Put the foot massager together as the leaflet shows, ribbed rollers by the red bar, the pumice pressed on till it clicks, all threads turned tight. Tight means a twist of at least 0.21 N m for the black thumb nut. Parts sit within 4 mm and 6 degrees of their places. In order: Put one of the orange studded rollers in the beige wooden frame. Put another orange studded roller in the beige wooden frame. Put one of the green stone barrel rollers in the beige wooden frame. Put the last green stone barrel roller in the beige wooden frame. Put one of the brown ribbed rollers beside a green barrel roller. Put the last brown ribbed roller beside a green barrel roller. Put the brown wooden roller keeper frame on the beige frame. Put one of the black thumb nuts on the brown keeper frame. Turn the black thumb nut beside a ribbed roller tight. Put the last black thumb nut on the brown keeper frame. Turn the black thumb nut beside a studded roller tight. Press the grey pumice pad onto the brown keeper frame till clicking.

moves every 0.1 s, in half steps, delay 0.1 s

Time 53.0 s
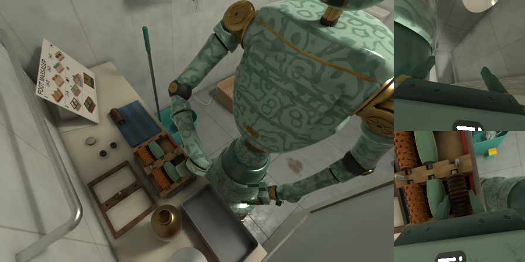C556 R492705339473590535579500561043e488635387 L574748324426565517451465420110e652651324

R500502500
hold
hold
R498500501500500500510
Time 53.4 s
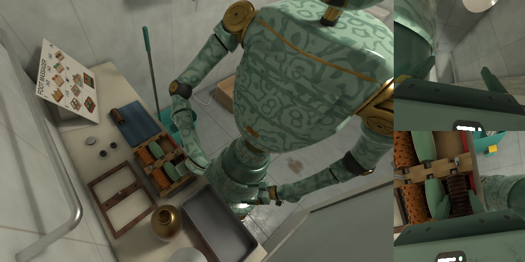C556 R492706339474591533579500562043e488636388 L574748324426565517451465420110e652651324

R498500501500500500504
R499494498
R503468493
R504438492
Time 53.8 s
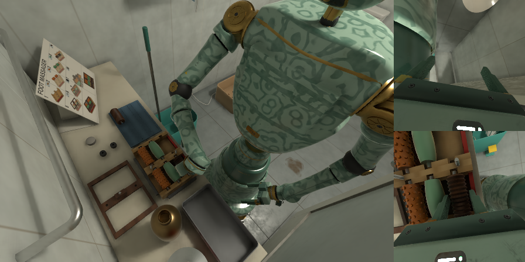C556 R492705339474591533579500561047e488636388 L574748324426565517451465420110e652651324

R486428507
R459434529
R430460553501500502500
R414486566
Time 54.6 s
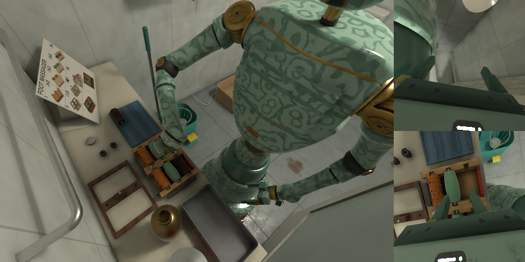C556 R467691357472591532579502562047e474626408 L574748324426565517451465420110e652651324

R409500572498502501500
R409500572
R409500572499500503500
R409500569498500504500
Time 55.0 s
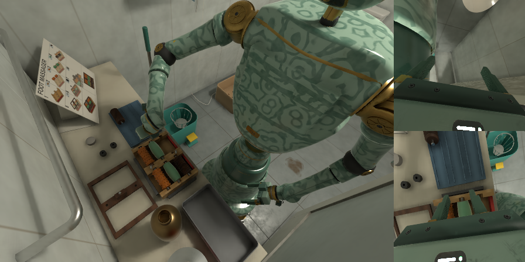C556 R447691373472591531579503561047e471621423 L574748324426565517451465420110e652651324

R407500570
R407500573
R410498571499500503500
R410500571
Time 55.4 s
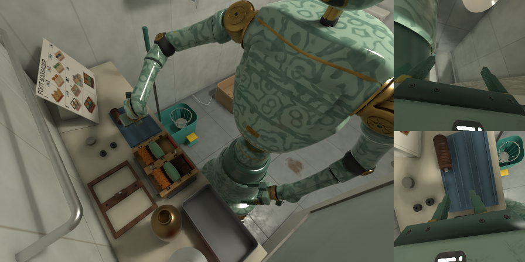C556 R428691388471591531579505561047e471616433 L574748324426565517451465420110e652651324

R409506569497500502500
R414514566
R436528552
R462538532
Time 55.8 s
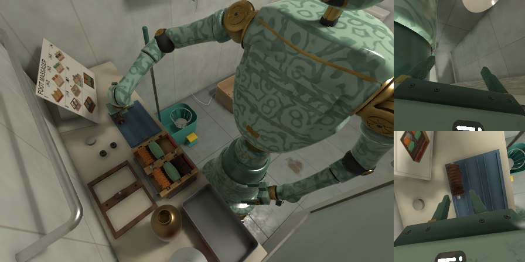C556 R411693401470591530579506561047e470614436 L574748324426565517451465420110e652651324

R484526513
R495510503
hold
hold
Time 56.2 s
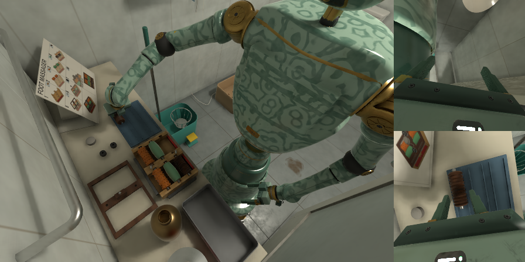C556 R406698406470591529579507561047e471616433 L574748324426565517451465420110e652651323

hold
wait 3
R502498499
hold
hold
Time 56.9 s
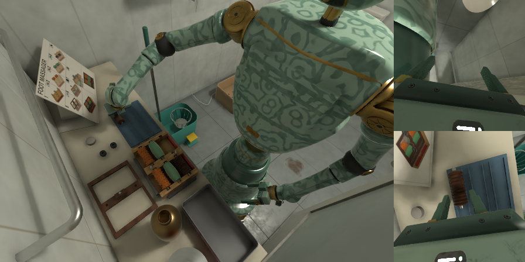C556 R406698405470591529579507561047e471616433 L574748324426565517451465420110e652651324

hold
R491520504501500502500
R481540510
R480548513
R484542513
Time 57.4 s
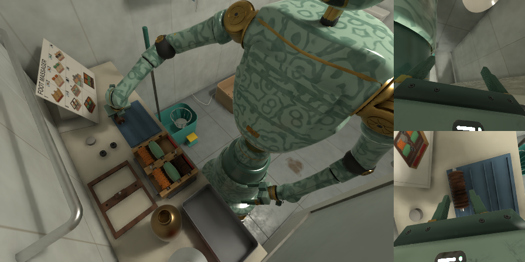C556 R405701406469590530579507561047e471618430 L574748324426565517451464420110e652651324

R491524508
hold
hold
R501500502500500500482
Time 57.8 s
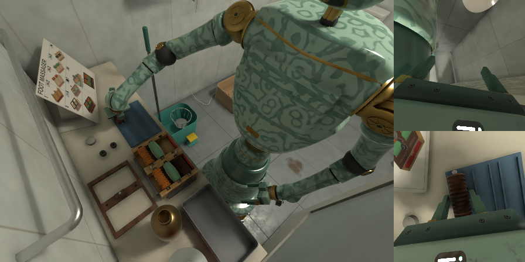C556 R402708408469590530579507561047e472621425 L574748324426565517451465420110e652651323

hold
hold
hold
R500494500
R500470500
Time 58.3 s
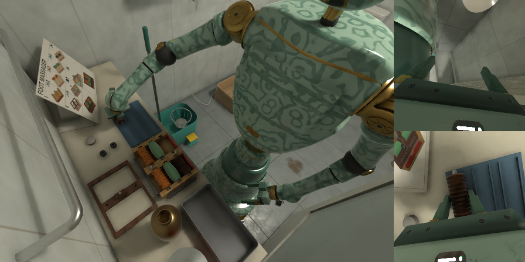C556 R402708408469590530579507561043e472621425 L574748324426565517451465420110e652651324

R505440497
R526428485
R552434470503500501500
R574460456504502499500
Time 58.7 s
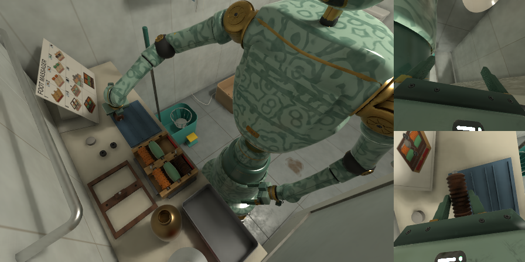C556 R404698407469590529579507561042e471616433 L574748324426565517451465420110e652651323

R587486447504502499500
R595500445506500498500
R597500443506500498500
R596500442504502499500
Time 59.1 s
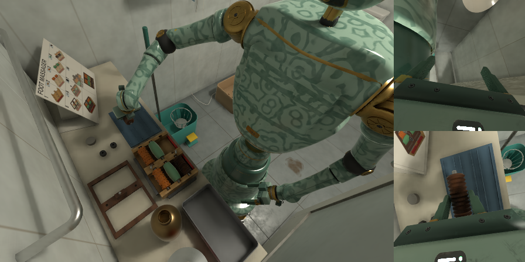C556 R421693396468589533579506561042e472616437 L574748324426565517451465420110e652651324

R596500442504502499500
R599500442504500499500e501522461
R599498442507500500500
R596498442
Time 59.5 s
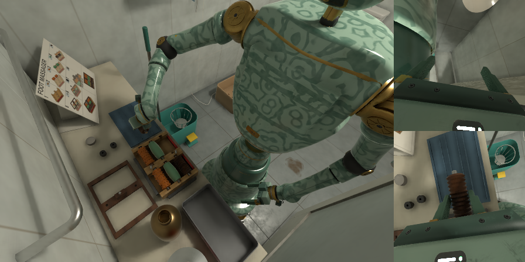C556 R441693384469588536579504561042e472620432 L574748324426565517451465420110e652651323

R596498442504500499500
R594500443504500499500
R591504445506500501500
R568518458504502499500
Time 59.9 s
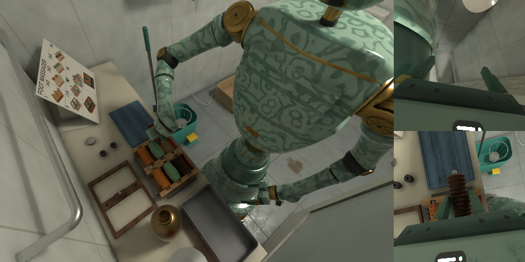C556 R461693372468587539579502561042e474626421 L574748324426565517451465420110e652651323

R541530475
R519524490
hold
hold
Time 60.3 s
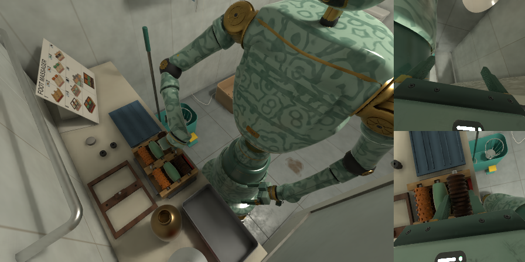C556 R472697366469586541580500560042e477630412 L574748324426565517451465420110e652651323

hold
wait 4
R499504498501498502500
R498508497
R499510496
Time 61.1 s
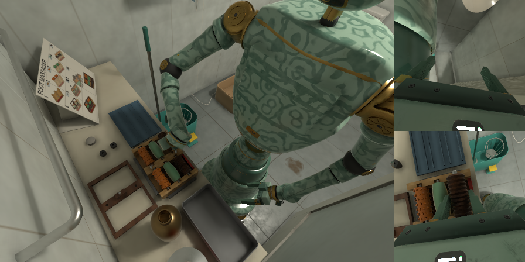C556 R471697366469586541580500561042e477631412 L574748324426565517451465420110e652651323

R502510496
R502510496
R502512499499500498500
R501516502495500496500
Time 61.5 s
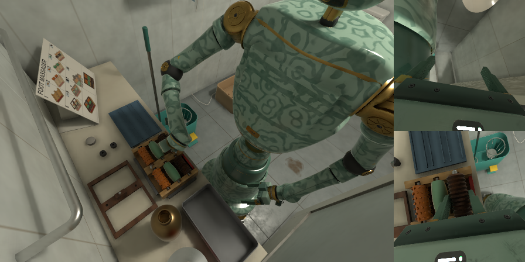C556 R471700365468586541579500561042e478632411 L574748324426565517451465420110e652651323

R499518503491500494500
R499516503490500492500
R499514503491500494500
R499510503494500494500
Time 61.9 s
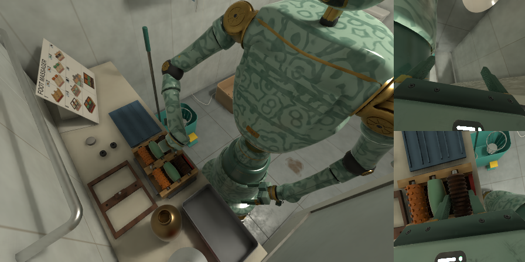C556 R471704365472589537579500561042e479632414 L574748324426565517451465420110e652651323

R498506501
hold
R502500499498500501500
hold
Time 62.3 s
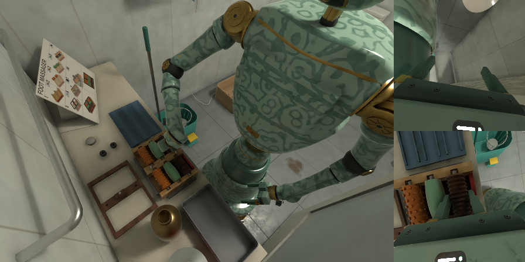C556 R471706366474590534579500561042e479632415 L574748324426565517451465420110e652651323

hold
R500500500500500500510
R500500500500500500505
hold
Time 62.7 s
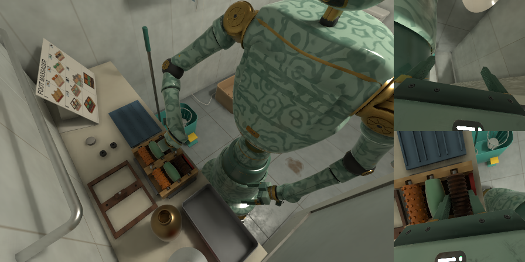C556 R471706366474590534579501561046e479633415 L574748324426565517451465420110e652651323

hold
R502494499
R506468494
R507442488500498500500
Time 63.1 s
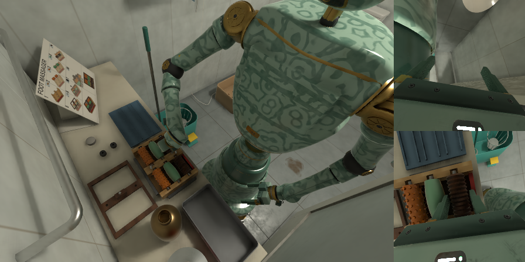C556 R471705366474590534579501561047e479632415 L574748324426565517451465420110e652651323

R502432474500488500500
R495436463501476502493
R488458456503468505500
R480482456503464505500
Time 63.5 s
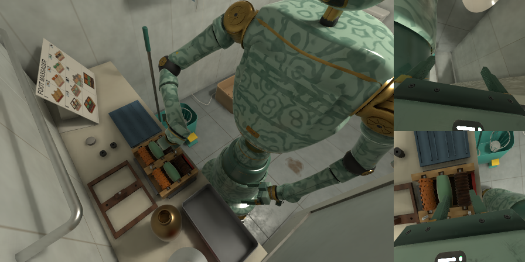C556 R472693360470590531573501568041e475628413 L574748324426565517451464420110e652651323

R479494457502464506500
R479498457502464506500
R479500457502462506500
R479500457501462504500
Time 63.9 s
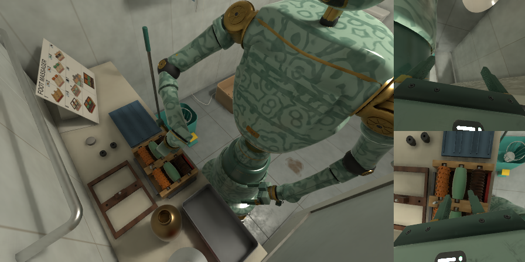C556 R467690351459588523553502585040e476628408 L574748324426565517451465420110e652651323

R479498454501462504500
R479498454501460504500
R480498456499460506500
R479498457499462506500
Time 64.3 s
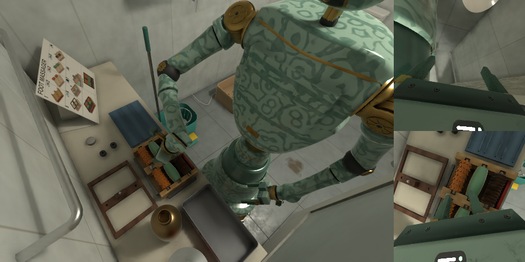C556 R463690341452587512527502596040e476627404 L574748324426565517451465420110e652651323

R480500456501462504500
R482500454501462504500
R482498454499462506500
R480498456499462506500
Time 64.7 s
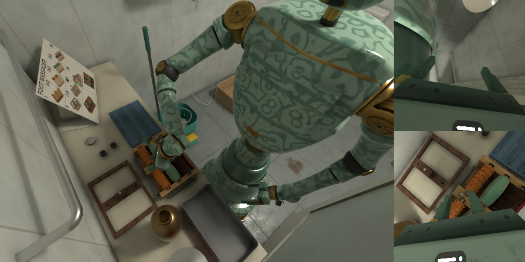C556 R458690332447585498500502600040e474625402 L574748324426565517451465420110e652651323

R480498456501462504500
R484500458501462504500
R486498464501468504500
R491500475499478503500
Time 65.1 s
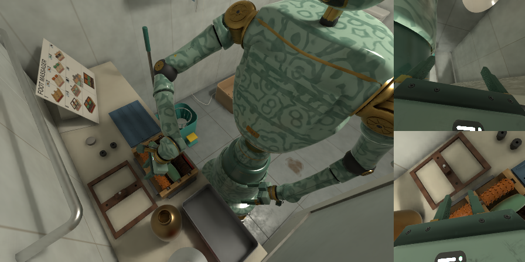C556 R454690322446583484472501596040e473623400 L574748324426565517451465420110e652651323

R496498486498488501500
hold
hold
hold
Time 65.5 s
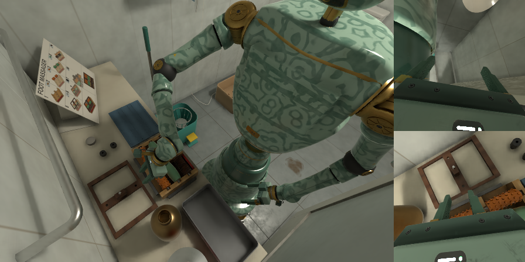C556 R453690319447582478462500592040e473622399 L574748324426565517451465420110e652651323

hold
hold
R499500503
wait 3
B501497502
B502489509
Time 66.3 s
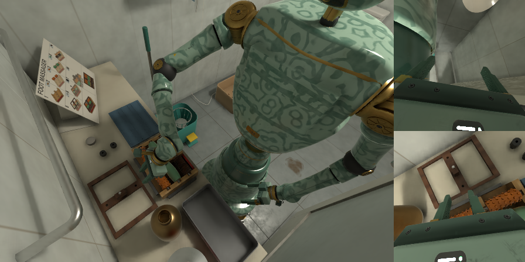C556 R453690319447582478462501592040e473622399 L574748324426565517451465420110e652651323

B503478519
B505466529
B508457537
B509450543
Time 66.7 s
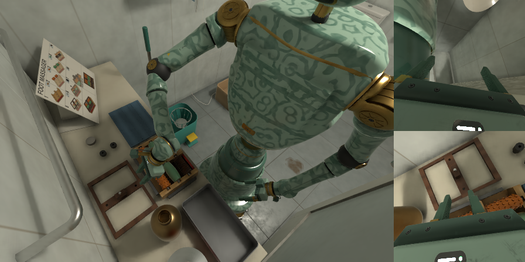C556 R449690318448582475457500590040e465622399 L570748329425564513455465418110e648651332

B510445546
B510445546
B510447545
B508452541
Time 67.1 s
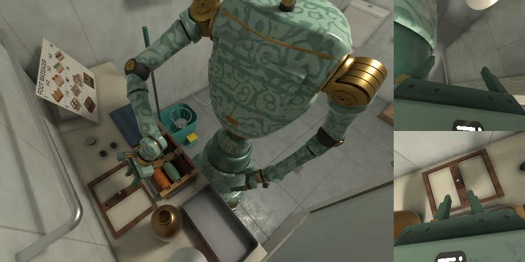C556 R440690314452582468446501584040e445622396 L558748341424565503466464413110e635651354

B507460534
B505469526
B503481516
hold
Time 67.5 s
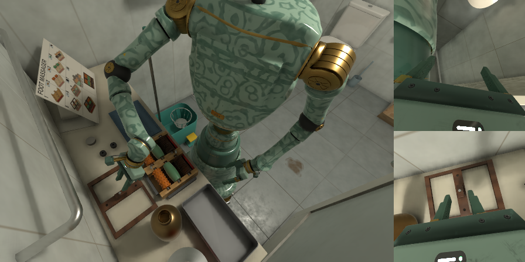C556 R433690310456582464437501578040e429622393 L548748349424565495475464410110e623651370

hold
hold
hold
hold
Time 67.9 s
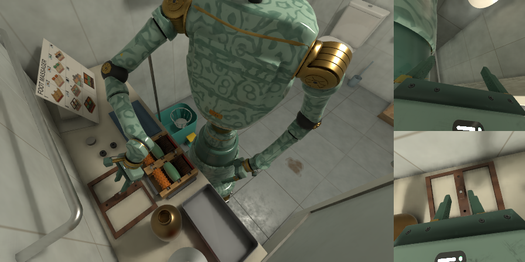C556 R433690309456582463436501577040e428622392 L547748350424565495476465410110e622651372

R500500500
hold
hold
hold
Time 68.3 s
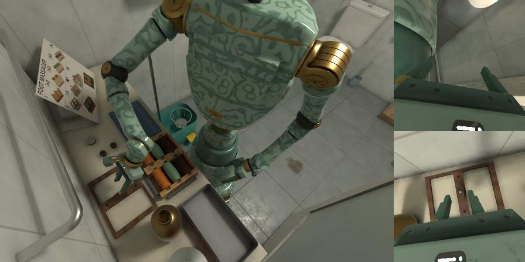C556 R432690309456582463437501577040e428622392 L547748350424565495476465410110e622651372

R501522502
R503544501
R502558496500502500500
R498560494
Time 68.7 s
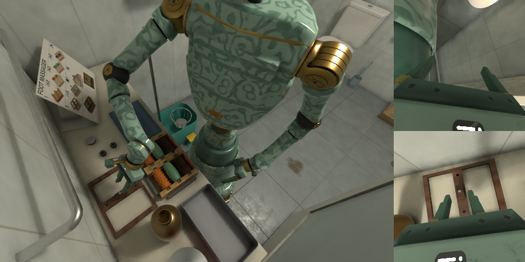C556 R432695309456582463437501577040e429624391 L547748350424565495476465410110e622651372

R491552489
R484542487
R481534486
R485526488
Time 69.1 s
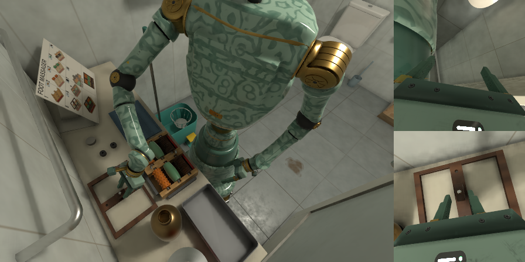C556 R430706307456582464438500578040e435628388 L547748350424565495476465410110e622651372

R491516494
hold
hold
R500498500500500500469
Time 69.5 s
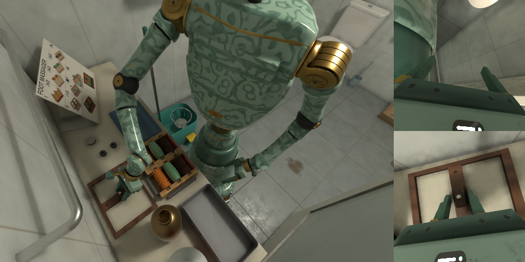C556 R428710306456582464438501578040e438629386 L547748350424565495476465410110e622651372

hold
hold
hold
R500494500
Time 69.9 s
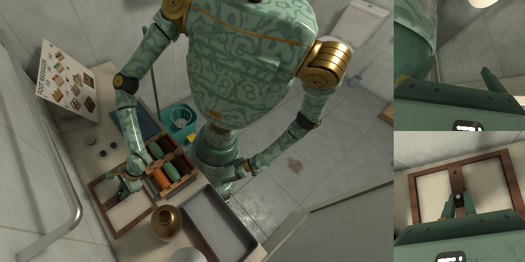C556 R428710306456582464437501578020e437629386 L547748350424565495476465410110e622651372

R500470500
R500440500
R504416502
R509406511
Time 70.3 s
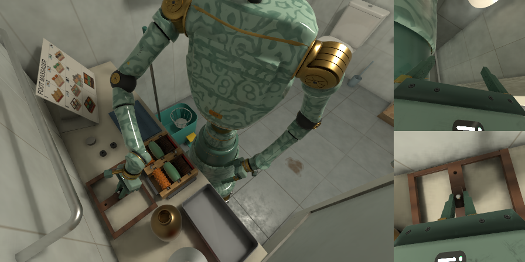C556 R428704305456582464437501578020e434626388 L547748350424565495476465410110e622651372

R529414526
R550436546e473484525
R567464561500502500500
R576488568
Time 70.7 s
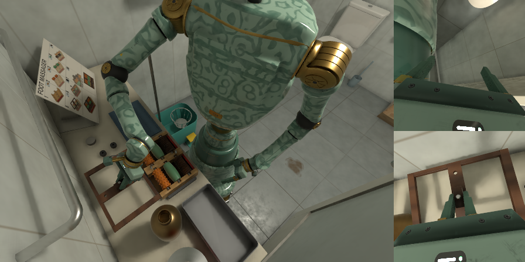C556 R434687311456582463437501578020e427621393 L547748350424565495476465410110e622652372

R579498570
R581500571501502502500
R582500573
R582500570
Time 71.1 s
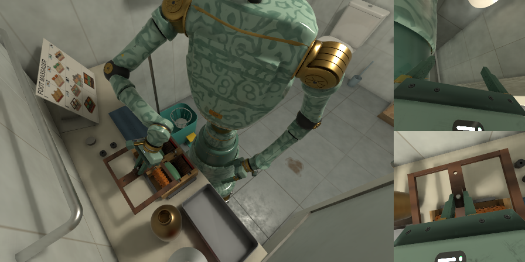C556 R450685325455582464438501579020e428626398 L547748350424565495476465410110e622652372

R581502571
R574506566e533540514
R555518547e527530508
R532530527
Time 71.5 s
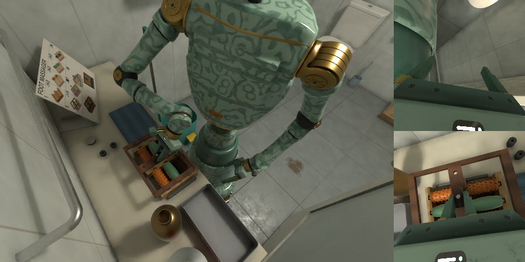C556 R467686340455582464438500579020e434634402 L547748350424565495476465410110e622651372

R512524511
hold
R501500502
hold
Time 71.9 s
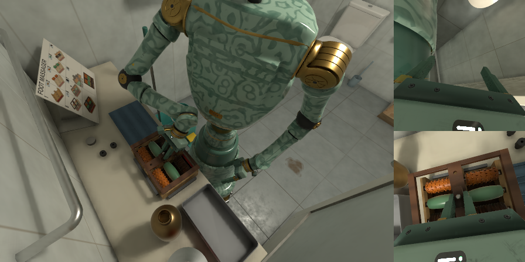C556 R471690343455582465438500579020e436637403 L547748350424565495476465410110e622651372

hold
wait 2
R497510502500502500500
R493520504500504500500
R493524504
